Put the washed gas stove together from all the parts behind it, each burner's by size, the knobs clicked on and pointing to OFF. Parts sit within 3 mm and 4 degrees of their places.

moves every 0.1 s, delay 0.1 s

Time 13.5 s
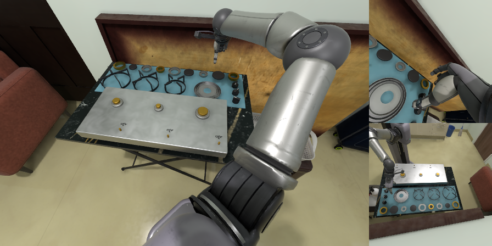C555 R536591407502600506534494594046t513499603i513578603m505537562r492534556e557535313 E460555

R498557512500486500500t500511489i500490491e503529515
R498561512500485500500t501511494i501490497e501533516
R498558511501485500500t501511497i501490499e498532516
R498553510501487500500t501511499i501488500e495529514
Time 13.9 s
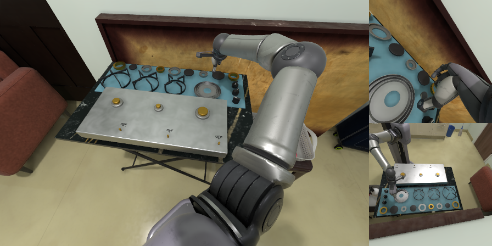C555 R535612412501600505517495598025t513513591i513564592m505537562r492534556e557544318 E460555

R498541508501490500500t501510499i502488500e494524512
R499530505500493500500i501495500
R499518502t500504500i500495500
R499507500501498500500t500505500i500497500
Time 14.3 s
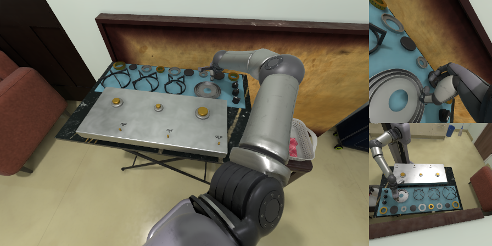C555 R535627414501600506504494600008t515524590i515553592m505537562r492534556e555553323 E460555

R499501500t500499499i501494498r500500499
Rt500496500i500499500r499500500
Rt500502500r499500500
Rt500503501r500500501
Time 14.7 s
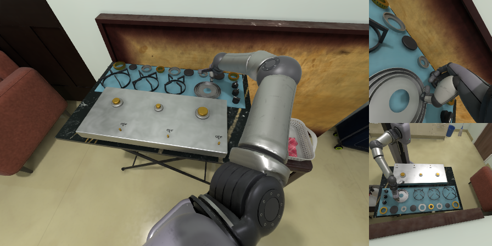C555 R535628415501600506503494600006t514524590i515549591m506537562r491534555e555554323 E460555

hold
R499499499t500502499i500497499r501500500
R498505500501500500500t502513493i503486492m500500498r500500498
R496512502503500500500t500501500i500501500m499500500r500500499
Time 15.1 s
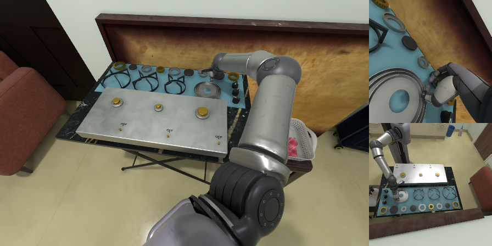C555 R535628415500600507503493600002t515528590i515549591m506537562r492534556e555554323 E460555

R495518504505500500500i500504501
R494521506507500500500m500500501r500500501
R494520505506500500500i499503501
R495518504504499500500
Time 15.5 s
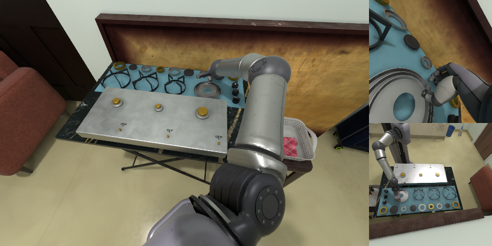C555 R533635417501599513504487599001t515529590i516550591m505537562r492534555e550556325 E460555

R496514502
R498511500
hold
R500502499
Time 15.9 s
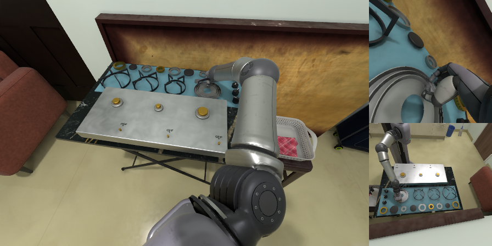C555 R532640418500599515503485599002t515529591i515550591m505537562r492534556e546558327 E460555

hold
hold
hold
Rt500506500i501496501
R500500499
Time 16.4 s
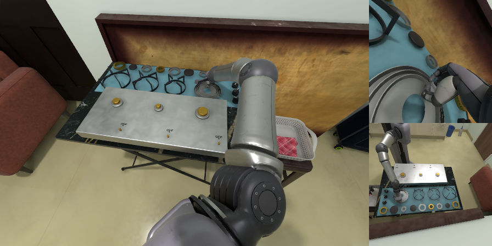C555 R532640418500599515503485599002t515529591i515550591m505537562r492534556e546559328 E460555

Ri501495500
Rt500504500i500495500
Rt500500499i500498499
R499500499t500503498i500496498m500500499r500500499
Rt501505497i501495497m500500498r500500498
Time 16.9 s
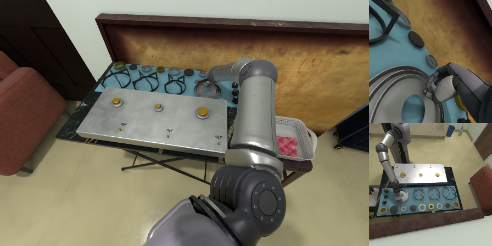C555 R532640418500599515503485599000t514534591i516545592m505537562r492534556e546559328 E460555

R499499499m500500497
R500496499t501506497i501494497r500500498
R500493499t501507497m500500498r500500498
R500490501t501507496i501493496m500500498
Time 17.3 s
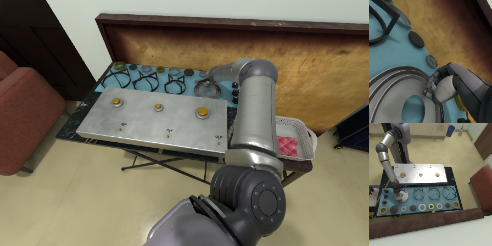C555 R532640418500599515503485599000t514534591i516545592m505537559r492534553e546559328 E460555

R499488504
R500489510502500500500t502509495i502492495m500500498r500501498
R500492515503500500500
R500496515t502510494i502491494
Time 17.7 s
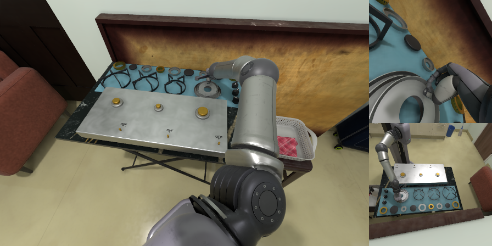C555 R532637421500599516503484599000t515534591i516545592m506537557r492534551e546558328 E460555

R500499512
R501502507t501511493i500489493m500500499r500501499
R501503502
R500502500t503512492i502488492m500500498r500501498
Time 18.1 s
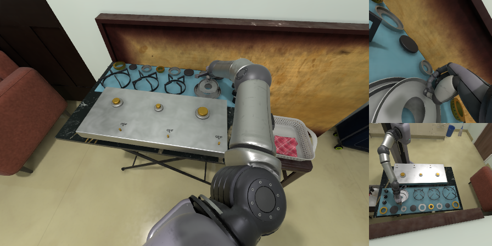C555 R532637425500598517503483598000t514535591i517545592m506537556r492535550e544563329 E460555

hold
Rt502513492i501487491
hold
Rt504514491i503486490m500501499r500500499
Rt503511493i502489492
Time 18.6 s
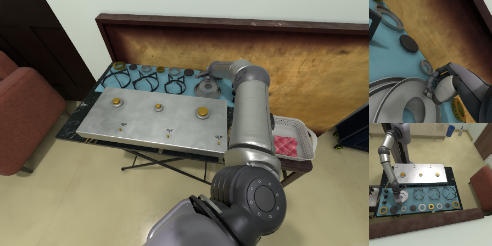C555 R532637425500598518503482598000t514535591i516545592m506537555r492536548e544564329 E460555

R500500499t501504498i501496498m500500499
R500501499498500500500t500499500i500501500m500499501r500500501
Rt500498500i500502500r500500501
R500502499497500500500t500496500i500504500
R499502499497500500500t500495500i500505500
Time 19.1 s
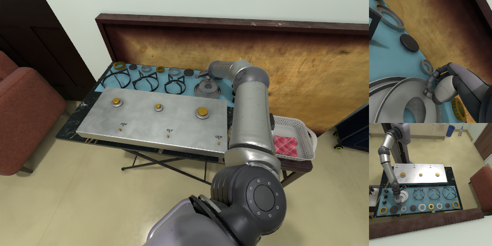C555 R532638425500599516503484599000t514534591i516545592m506537555r492536548e544565329 E460555

R499502499496500500500
R499501499
R500501499
hold
